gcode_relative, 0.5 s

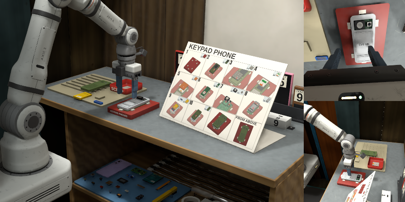R 534 -5 68, 0 0 -100, 0 -100 0, 66. Camera -701 -1145 665, 72 59 -35, 64 -77 1

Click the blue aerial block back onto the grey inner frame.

G91 G1 X-33.9 Y93.8 Z-0.1 A-0.1 B0.1 C-0.6 S52.1
